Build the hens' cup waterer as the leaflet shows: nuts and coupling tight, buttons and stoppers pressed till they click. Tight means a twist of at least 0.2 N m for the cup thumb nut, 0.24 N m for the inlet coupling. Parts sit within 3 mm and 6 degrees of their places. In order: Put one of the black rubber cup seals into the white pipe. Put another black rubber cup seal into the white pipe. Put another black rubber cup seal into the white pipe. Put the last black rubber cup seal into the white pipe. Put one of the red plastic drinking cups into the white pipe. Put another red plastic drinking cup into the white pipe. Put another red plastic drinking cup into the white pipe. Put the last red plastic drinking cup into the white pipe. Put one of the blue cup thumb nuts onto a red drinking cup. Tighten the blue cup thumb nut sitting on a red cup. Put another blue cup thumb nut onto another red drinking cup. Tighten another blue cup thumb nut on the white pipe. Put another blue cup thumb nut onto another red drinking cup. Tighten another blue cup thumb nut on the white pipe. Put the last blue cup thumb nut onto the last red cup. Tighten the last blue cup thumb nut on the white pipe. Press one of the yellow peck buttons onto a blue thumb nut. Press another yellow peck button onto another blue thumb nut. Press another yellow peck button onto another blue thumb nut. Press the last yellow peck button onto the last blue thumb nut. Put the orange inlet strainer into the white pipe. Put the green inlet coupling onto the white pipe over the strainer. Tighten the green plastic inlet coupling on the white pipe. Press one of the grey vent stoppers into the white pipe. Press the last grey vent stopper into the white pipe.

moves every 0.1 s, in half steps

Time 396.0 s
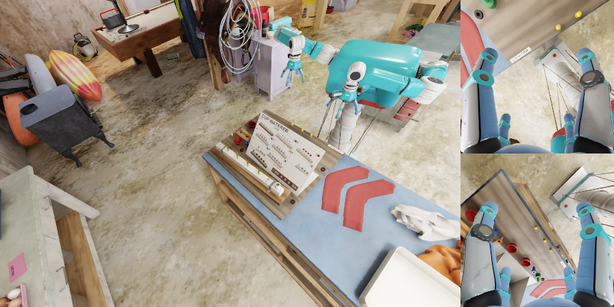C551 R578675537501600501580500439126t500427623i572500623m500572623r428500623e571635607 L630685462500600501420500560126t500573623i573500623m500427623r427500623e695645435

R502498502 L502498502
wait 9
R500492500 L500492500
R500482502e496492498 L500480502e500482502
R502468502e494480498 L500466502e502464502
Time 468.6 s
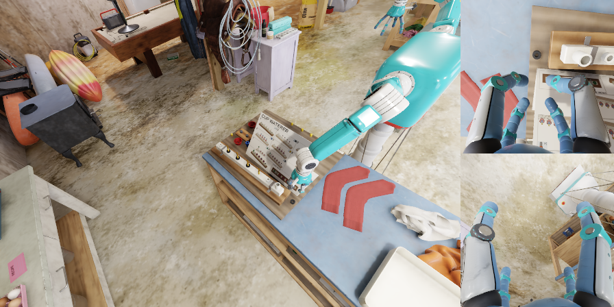C551 R732645591500600499423500436126t500427623i572500623m500572623r428500623e800614585 L555707363500600500400500499038t500525623i525500623m500474623r475500623e606606376

L496580490500506500500
L496586490500506500500
L496580490500506500500
L498564492
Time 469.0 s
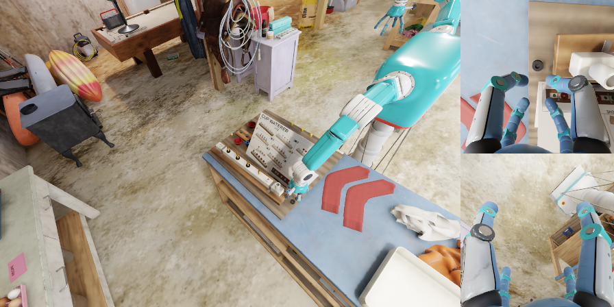C551 R732645591500600499423500436126t500427623i572500623m500572623r428500623e800614585 L554727361501600501400501504038t500525623i525500623m500474623r475500623e595618382

L500548494498502502500
L500534496
L500530498
L500532500e490530504
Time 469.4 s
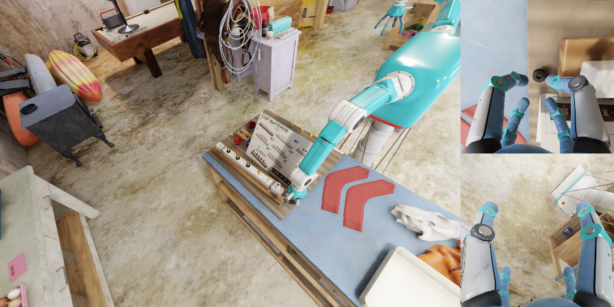C551 R732645591500600499423500436126t500427623i572500623m500572623r428500623e800614585 L554735360500600500400500505038t500525623i525500623m500474623r475500623e589625385

L500534502
L502534500
L500534502
L500530500
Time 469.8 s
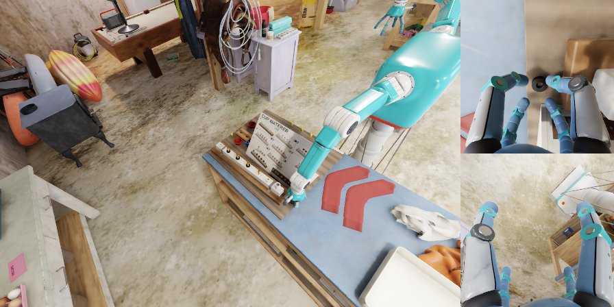C551 R732645591500600499423500436126t500427623i572500623m500572623r428500623e800614585 L554744360500600500400500504038t500525623i525500623m500474623r475500623e587632387

L500526500
L500514498
hold
L500500500
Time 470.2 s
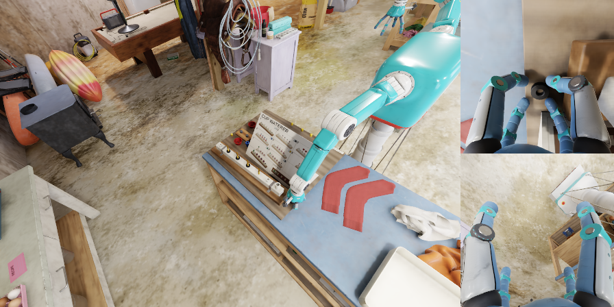C551 R732645591500600499423500436126t500427623i572500623m500572623r428500623e800614585 L554748360500600500400500504037t500525623i525500623m500475623r475500623e587636387

Li500500501
Lt500496500i497500501m500503501r504500500
Lt500495500i496500500m500504500r505500500
Lt500495500i495500500m500505500
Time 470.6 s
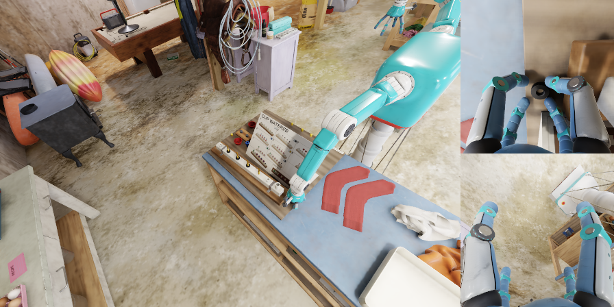C551 R732645591500600499423500436126t500427623i572500623m500572623r428500623e800614585 L554748360500600499400500504034t500523623i524500623m500475623r477500623e587635387

Lt500495500i494500500m500506500r505500500
Lt500495500i495500500r505500500
Lt500495500i495500500m500506500r505500500
Lt500495500i495500500m500507499r505500500
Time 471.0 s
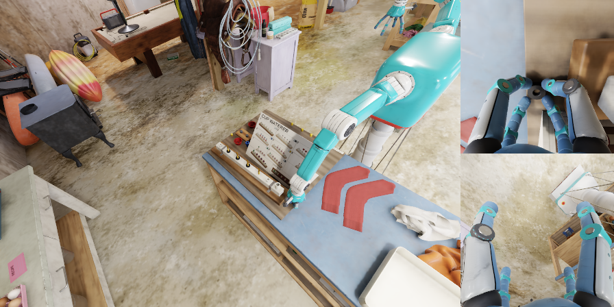C551 R732645591500600499423500436126t500427623i572500623m500572623r428500623e800614585 L554748360500600500400500504027t500517623i518500623m500477624r482500623e587635387

Lt500495500i495500500m500507499r505500500
Lt500500499i500500499m500508499r500500499
Lt500501499i500500499r500500499
Lt500496498i495500498m500504498r506500498
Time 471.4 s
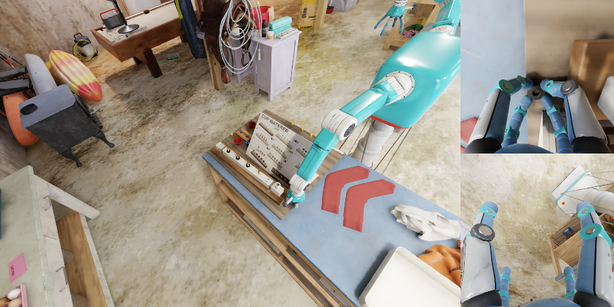C551 R732645591500600499423500436126t500427623i572500623m500572623r428500623e800614585 L554748360500600499400500504022t500516623i518500623m500481624r482500623e587635387

Lt500492498i490500497m500507497r510500497
L498498502
L498474502t500494498m500508497
L500444500
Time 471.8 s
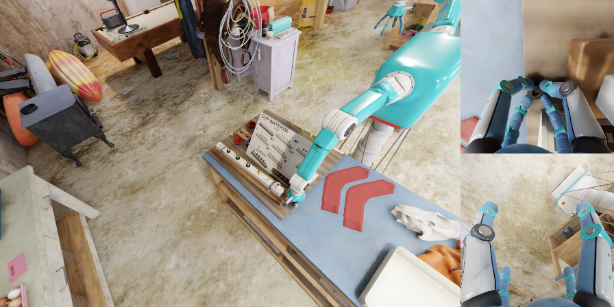C551 R731645591500600499423500436126t500427623i572500623m500572623r428500623e800614585 L554746360500600500400500505020t500514624i516500624m500481623r484500624e587633387

L500414500502500500500
L498396504
L491394514
L481406525
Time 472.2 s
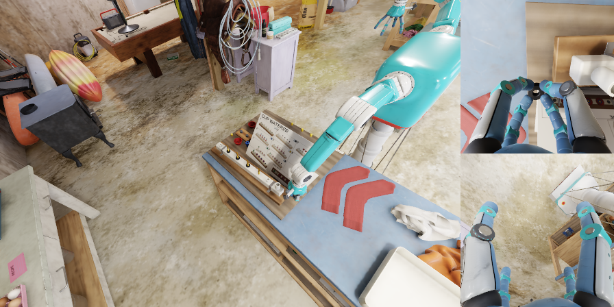C551 R732645591500600499423500436126t500427623i572500623m500572623r428500623e800614585 L553725362500600501400500504019t500514624i516500624m500482623r484500624e595617381

L475432531
L469458537
L456466548
L442462556
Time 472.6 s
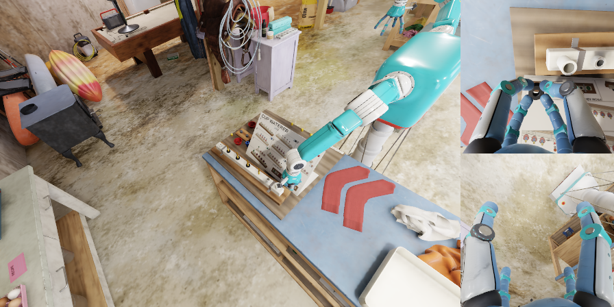C551 R732645591500600499423500436126t500427623i572500623m500572623r428500623e800614585 L545714370500600500400500504019t500514624i516500624m500482623r485500624e598612380

L430458561
L428456559500502500500
L440462546
L457472532500500500500
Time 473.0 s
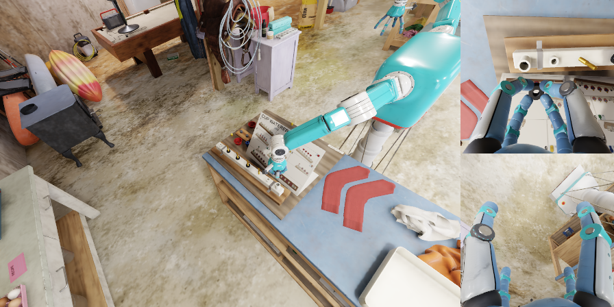C551 R732645591500600499423500436126t500427623i572500623m500572623r428500623e800614585 L531706383500600500400500505019t500514624i516500624m500482623r485500624e593616384

L479486517
L494494506i492501496m500506497r507501496
Lt500494497i492501496r507501496
L500498498i492501496r507501496
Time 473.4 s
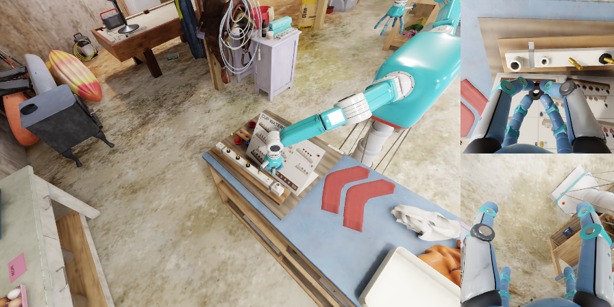C551 R732645591500600499423500436126t500427623i572500623m500572623r428500623e800614585 L528704385500600500400500505019t500514623i515500623m500482623r485500623e592617385

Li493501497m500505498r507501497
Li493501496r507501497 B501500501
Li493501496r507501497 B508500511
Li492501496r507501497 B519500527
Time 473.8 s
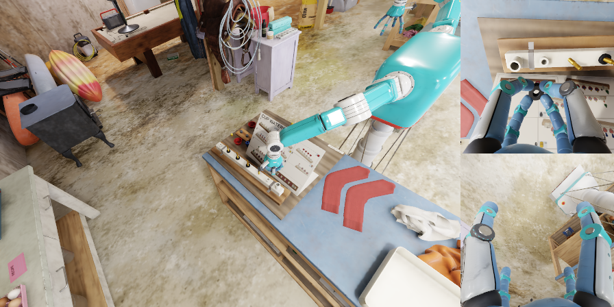C551 R730645592500600500423500436126t500427623i572500623m500572623r428500623e798614587 L528704384500600501400500504018t500514623i515500623m500482623r484500623e591617386

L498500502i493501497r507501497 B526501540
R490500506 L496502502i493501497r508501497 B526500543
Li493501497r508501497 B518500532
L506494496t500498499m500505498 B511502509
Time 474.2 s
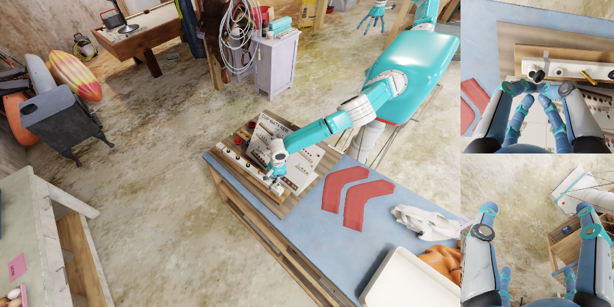C551 R709645603501600499431500428126t500427623i572500623m500572623r428500623e778614604 L531704374500600500400500493010t500509621i510500621m500486621r490500621e595617381

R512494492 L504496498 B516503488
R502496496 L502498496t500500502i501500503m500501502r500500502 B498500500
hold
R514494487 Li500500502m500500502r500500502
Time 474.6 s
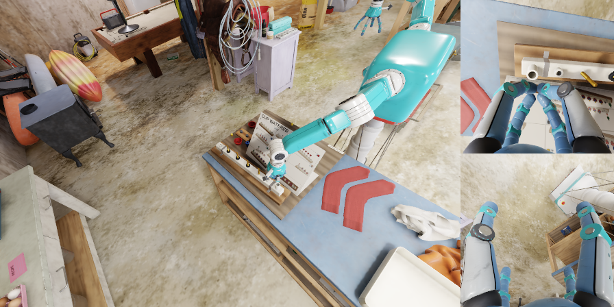C551 R707646604501600498431500427126t500427623i572500623m500572623r428500623e778614605 L530705374501600500400501493008t500509622i510500622m500487622r491500622e595617381

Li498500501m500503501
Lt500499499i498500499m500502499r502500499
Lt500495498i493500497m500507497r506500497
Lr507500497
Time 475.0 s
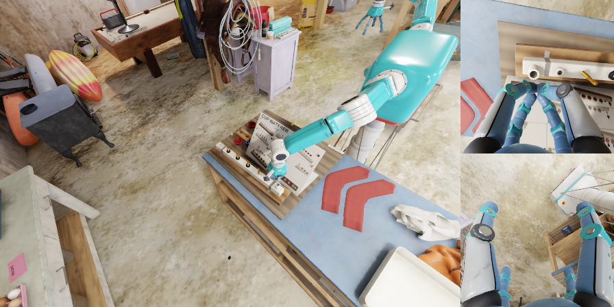C551 R709645603500600499431500428126t500427623i572500623m500572623r428500623e778614605 L531705374500600500400500493005t500508622i508500622m500490622r492500622e595617381

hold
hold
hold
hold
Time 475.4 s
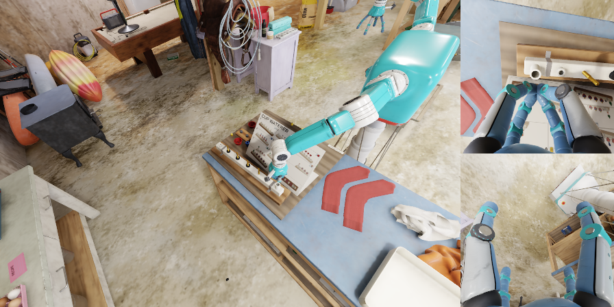C551 R710645602500600499431500428126t500427623i572500623m500572623r428500623e778614604 L531704373500600500400500493003t500507623i507500622m500491622r493500622e595617381

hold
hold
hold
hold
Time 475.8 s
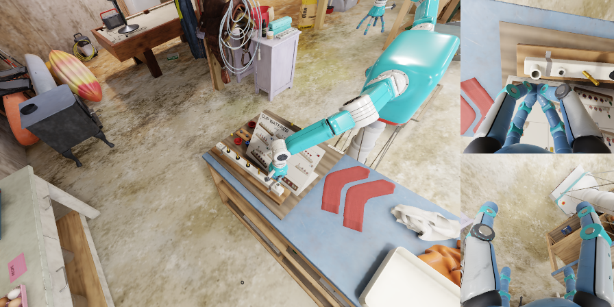C551 R710645602500600499431500428126t500427623i572500623m500572623r428500623e778614604 L532704373500600500400500493003t500507623i507500622m500491622r493500622e595617381

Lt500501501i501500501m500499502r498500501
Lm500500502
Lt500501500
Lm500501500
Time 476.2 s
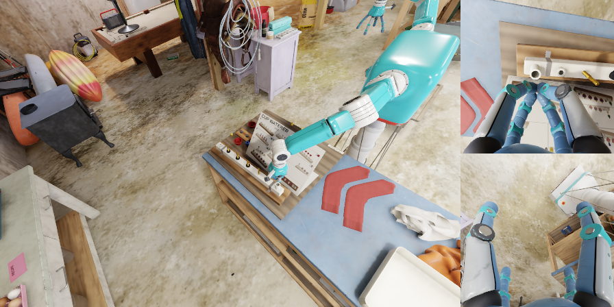C551 R710645602500600499431500428126t500427623i572500623m500572623r428500623e778614604 L532704373500600500400500493005t500509624i509500623m500490624r491500623e595617381

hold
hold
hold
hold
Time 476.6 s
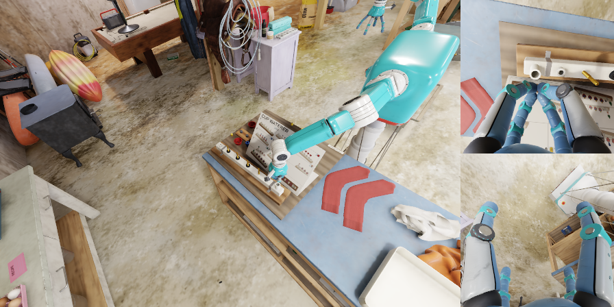C551 R710645602500600499431500428126t500427623i572500623m500572623r428500623e778614604 L532704373500600500400500493005t500509623i509500623m500491624r491500623e595617381

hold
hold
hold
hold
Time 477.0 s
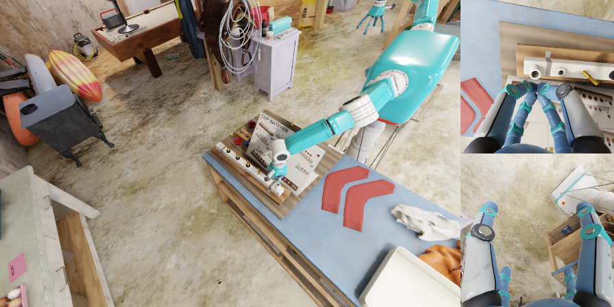C551 R710645602500600499431500428126t500427623i572500623m500572623r428500623e778614604 L532704373500600500400500493005t500509623i509500623m500491624r491500623e595617381

hold
hold
L500476498496500504500t500502500i503500500m500498500r498500500
L498454492490502510500t500511500i511500500m500490500r489500500
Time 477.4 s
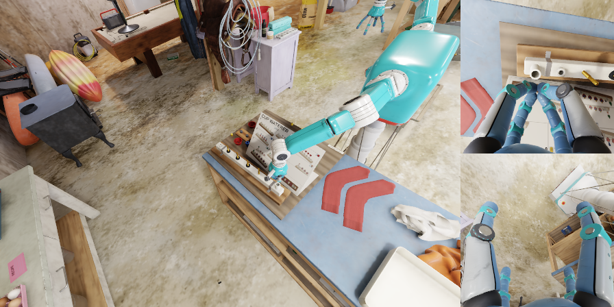C551 R710645602500600499431500428126t500427623i572500623m500572623r428500623e778614604 L531703373499600499400499493006t500509623i509500623m500491623r491500623e596616381

L487442479485504517500t500516500i517500500m500484500r484500500
L472442463479504521500t500514500r485500500
L458456448477504523500m500490500
L447474434477504525500
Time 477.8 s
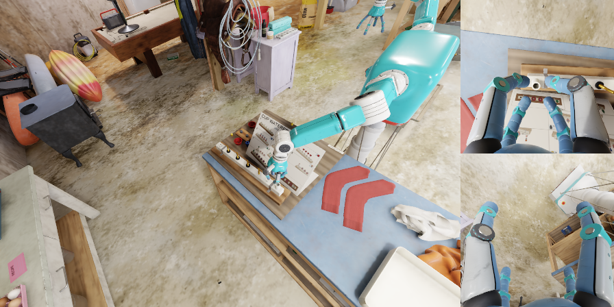C551 R710645602500600499431500428126t500427623i572500623m500572623r428500623e778614604 L525691365484598485401483498035t500525623i524500623m500476623r476500623e601611379

L443488430477506523500
L443490428475506523500
L445492430475504523500
L449492434475504523500
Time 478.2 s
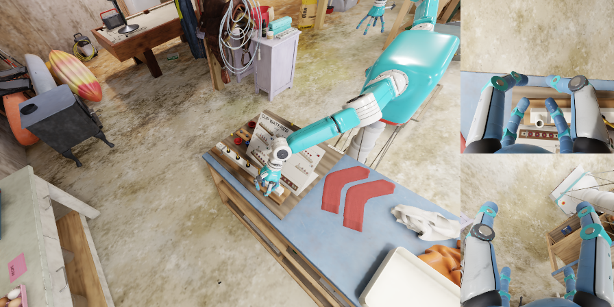C551 R710645602500600499431500428126t500427623i572500623m500572623r428500623e778614604 L514689351468590471405469505038t500525623i526500623m500475623r474500623e596615381

L460492448481502519500
L470494463486502513500
L485496481
hold
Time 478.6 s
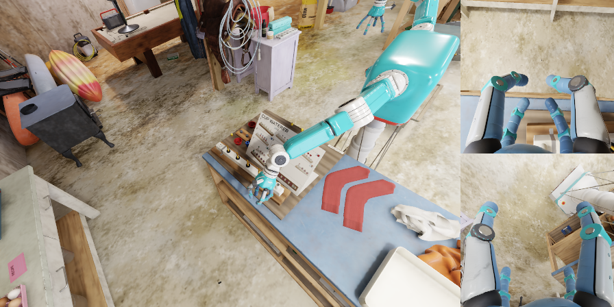C551 R710645602500600499431500428126t500427623i572500623m500572623r428500623e778614604 L505688341458582461410459512038t500525623i526500623m500474623r474500623e593620383

L502498498500500502500
L502498500
hold
L500496504
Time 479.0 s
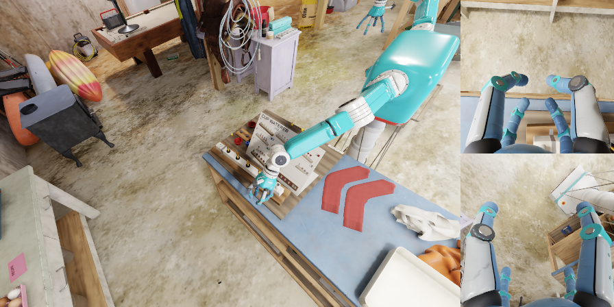C551 R710645602500600499431500428126t500427623i572500623m500572623r428500623e778614604 L505688341457581461410458512038t500525623i526500623m500474623r474500623e593619382

L509486522506494498500
L520474543514488495500
L538462560522482493500
L557458570528478489500
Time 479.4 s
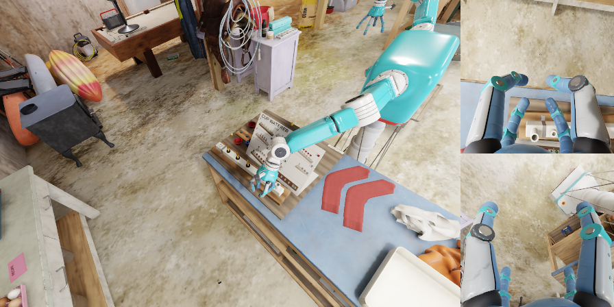C551 R710645602500600499431500428126t500427623i572500623m500572623r428500623e778614604 L510683350463586465408460501038t500525623i526500623m500474623r474500623e597614380

L569456567529474487500
L575458565529472487500e551466478
L581460563529472485500
L583462561527472483500
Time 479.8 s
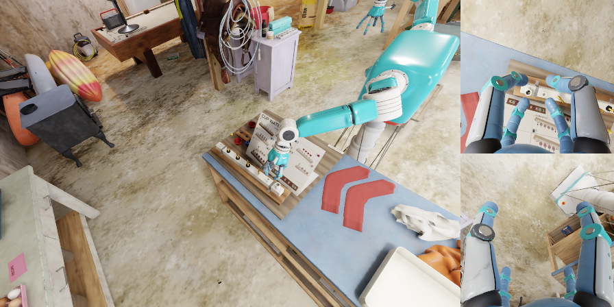C551 R710645602500600499431500428126t500427623i572500623m500572623r428500623e778614604 L526675365477595479408472474038t500525623i526500623m500474623r474500623e609605376

L583462561525472481500
L581462563525472481500
L581464563523470481500
L576466559521472481500
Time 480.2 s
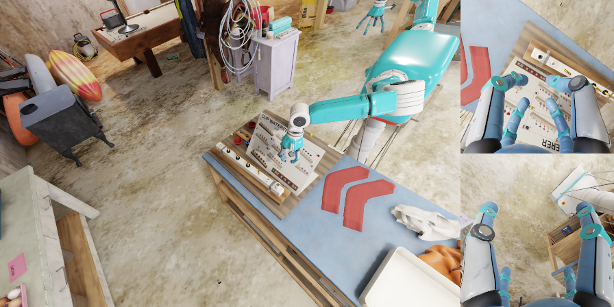C551 R710645602500600499431500428126t500427623i572500623m500572623r428500623e778614605 L544667379492599492414489451038t500525623i526500623m500474623r474500623e619599374

L562472550515480485500e532490493
L544480536510490492500
L523490519506496496500
hold
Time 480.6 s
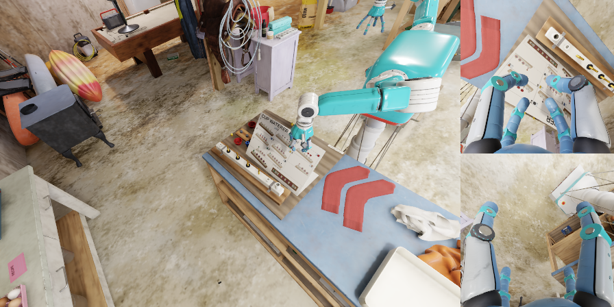C551 R710645602500600499431500428126t500427623i572500623m500572623r428500623e778614605 L554663387499600500418499442038t500525623i526500623m500474623r474500623e624597373

hold
L500498498500500498500
hold
hold
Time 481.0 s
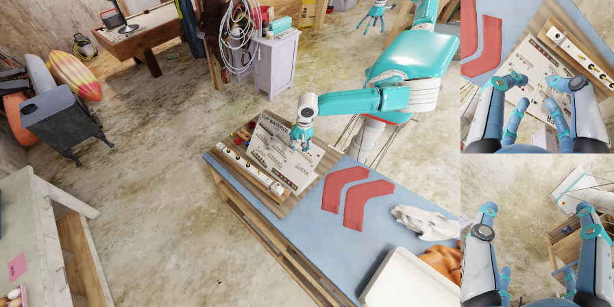C551 R710645602500600499431500428126t500427623i572500623m500572623r428500623e778614604 L554663387500600500419500442038t500525623i526500623m500474623r474500623e624597373

hold
L500498500 B503500499
B510500498
B517500496
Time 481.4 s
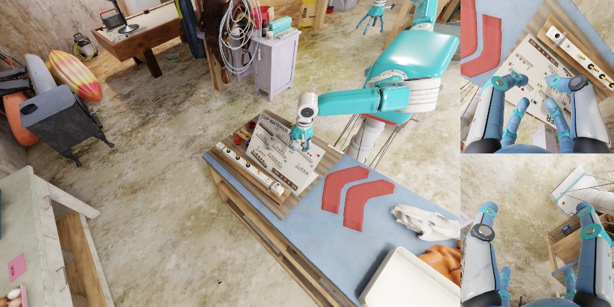C551 R708645603500600500431500427126t500427623i572500623m500572623r428500623e776614606 L554662387500600500419500441038t500525623i526500623m500474623r474500623e623597374

B523499491
B529499488
B535499485
B542498482
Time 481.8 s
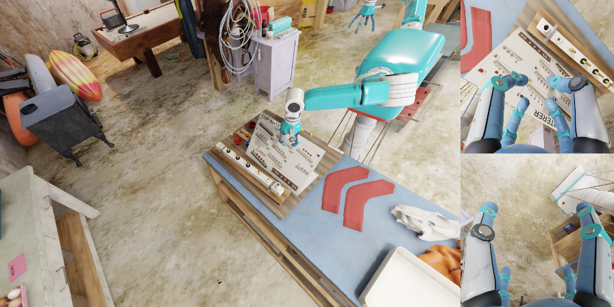C551 R699645612500600499431500428126t500427623i572500623m500572623r428500623e767614614 L543663397500600500419500442038t500525623i526500623m500474623r474500623e613598383

B548497482
B552497484
B557497485
B562497486
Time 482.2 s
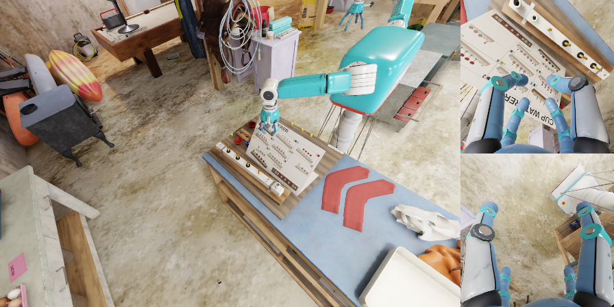C551 R688645627500600500428500431126t500427623i572500623m500572623r428500623e756614627 L523663419500600500416500446038t500525623i526500623m500474623r474500623e592598402

B565497487
B567497488
B570497490
B571497491
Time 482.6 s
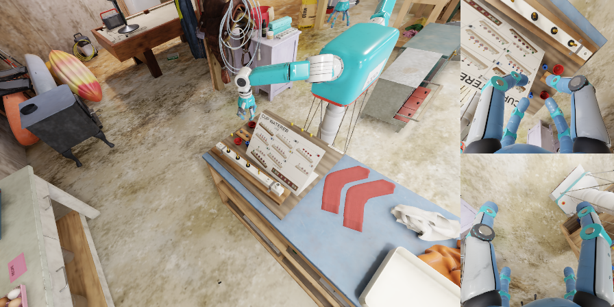C551 R673645648500600500425500434126t500427623i572500623m500572623r428500623e741614644 L499663447500600500414500449038t500525623i526500623m500474623r474500623e567598427

B571497492
B572497493
B571497494
B569497494
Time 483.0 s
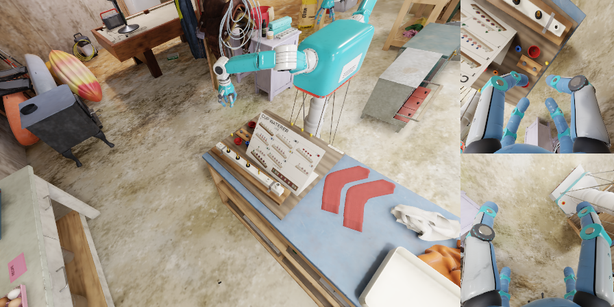C551 R657645671500600499422500438126t500427623i572500623m500572623r428500623e725614664 L474663478500600500412500453038t500525623i526500623m500474623r474500623e542598455

B567497495
B565497498
B562497500
B558497502
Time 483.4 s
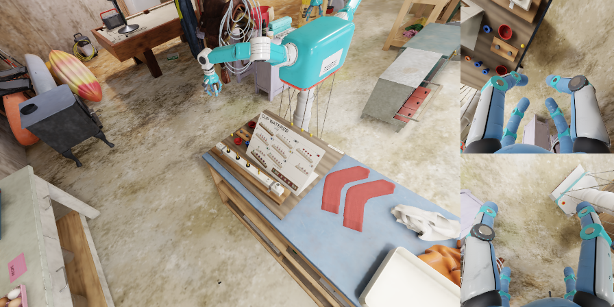C551 R644645693500600499419500441126t500427623i572500623m500572623r428500623e712614682 L453663508500600500410500457038t500525623i526500623m500474623r474500623e520598481

B553497503
B548497504
B543497506
B537497507
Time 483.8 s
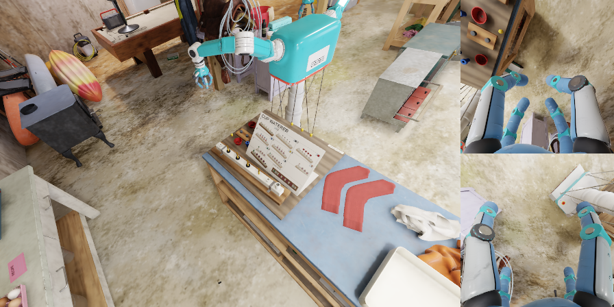C551 R634645709500600499418500443126t500427623i572500623m500572623r428500623e702614697 L438663530500600500408500460038t500525623i526500623m500474623r474500623e504597501

B530497508
B524497509
B518497510
B511497510
